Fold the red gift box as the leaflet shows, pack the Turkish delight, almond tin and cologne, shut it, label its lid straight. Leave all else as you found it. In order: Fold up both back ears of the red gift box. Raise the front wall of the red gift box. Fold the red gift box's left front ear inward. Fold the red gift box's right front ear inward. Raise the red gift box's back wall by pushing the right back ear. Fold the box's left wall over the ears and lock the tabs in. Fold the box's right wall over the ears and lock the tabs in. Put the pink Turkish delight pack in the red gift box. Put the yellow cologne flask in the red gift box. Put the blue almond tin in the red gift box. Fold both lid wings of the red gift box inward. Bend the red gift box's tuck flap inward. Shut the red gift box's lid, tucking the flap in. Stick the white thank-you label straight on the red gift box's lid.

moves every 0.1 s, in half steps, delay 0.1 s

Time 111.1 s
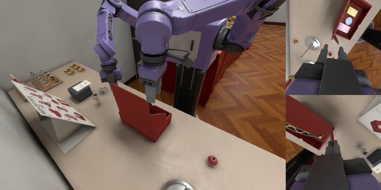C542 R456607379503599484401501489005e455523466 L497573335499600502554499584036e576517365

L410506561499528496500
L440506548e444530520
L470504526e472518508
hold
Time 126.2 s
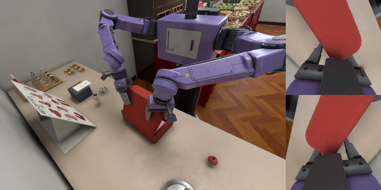C542 R472616377515598485496485401067e447539463 L506617344485598514599514508069e596548341

R514532516e493514503 L514530512500500500490
R510528512 L511526510
R507518507 L507520507500502498507
R502510502
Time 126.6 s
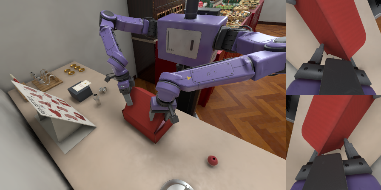C542 R474621379515598485496485401067e446541464 L508621346485598514599514508069e598549341

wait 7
L498500500
hold
hold
L501472496e510498500
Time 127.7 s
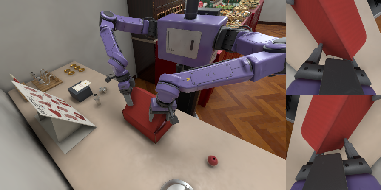C542 R474621379515598485496486401067e446541464 L508622346486598515599513508069e597549341

L505442495500500502521e516482502
L509408497500498502500e521468505
L511396506500492498500
L508414528497468491500
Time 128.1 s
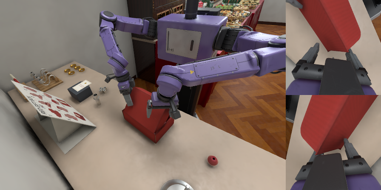C542 R474621379515598485496486401067e446541464 L509609346485598514599514509090e600545341

L504444551495442483500
L501472575491422476500
L499488587489414476500
L495506584489420478500e440434546
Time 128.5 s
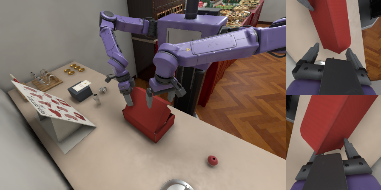C542 R474621379515598485496486401067e446541464 L509602357492600505588505547090e596531347

L493526576491432482500e437456539
L490544555496456487500
L489552535
L494542515
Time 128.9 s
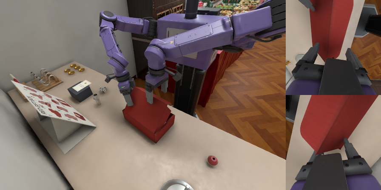C542 R474621379515598485496486401067e446541464 L507608368500600500570500571090e586526352

hold
hold
L500500500
R502500500500500500503
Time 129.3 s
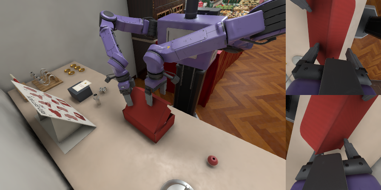C542 R474621379515598486496486401067e446541464 L507610368500600500570500572090e585527352

hold
hold
hold
R500500500500500500497
R500500500500500500509
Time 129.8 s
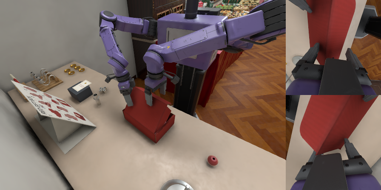C542 R474621379515598486496486401069e446541464 L507610368500600500570500572090e585527352

hold
hold
L497504491
L496508485498502502488
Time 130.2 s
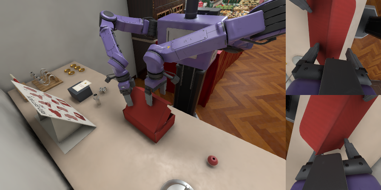C542 R474621379515598486496486401069e446541464 L507610368500600500570500571090e585527352

L495518483495502505500
R500496502 L496526489488502510479
R490474511 L499532494481500517500
R478448525500504500500 L500534498474500524494
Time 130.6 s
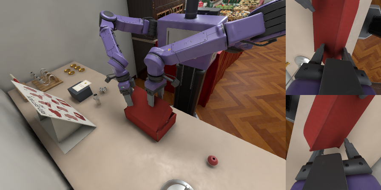C542 R474620380515598486496486401069e446541465 L506614366494600494570508571058e585528352

R469434544502518498500 L502532500469500532500e513484506
R467438558504538499500 L503532505467500533494
R470456562509562497500e500466569 L505532507469500532500
R474474563510582498500e505466561 L507534509473502528500
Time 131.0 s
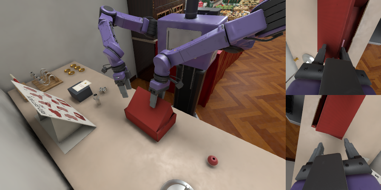C542 R468610388513598485477488403069e445535476 L506619366476594476566534567047e587524354

R478490563513594496500 L509532509481502519500
R480498564513598496500 L510530512
R482504566513598496500 L511528510498500502500
R482504568510598498500e517468549 L511526510505500493500
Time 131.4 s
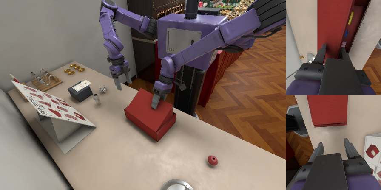C542 R465609399507599486429495430069e447529485 L508624368467589468563546563047e584523355

R483506570510598498500e519470547 L509522507519500481500
R483506570513598496500e520470543 L509520507531500466500
R484506568513598496500e523468538 L509518507543500458500
R484506568513598496500e525468536 L511518510547500455509
